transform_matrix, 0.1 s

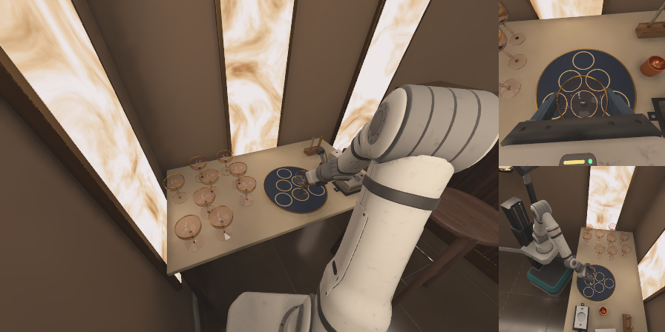R 588 -73 119, 59 29 -76, 44 -90 0, 89. Base. Head 3 40. Camera 9 154 662, 77 3 -64, 4 -100 0
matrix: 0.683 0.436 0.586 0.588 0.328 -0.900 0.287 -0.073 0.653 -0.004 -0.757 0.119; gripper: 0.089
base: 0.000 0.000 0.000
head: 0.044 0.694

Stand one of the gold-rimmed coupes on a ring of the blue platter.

matrix: 0.683 0.437 0.586 0.588 0.328 -0.900 0.288 -0.073 0.653 -0.005 -0.757 0.119; gripper: 0.110
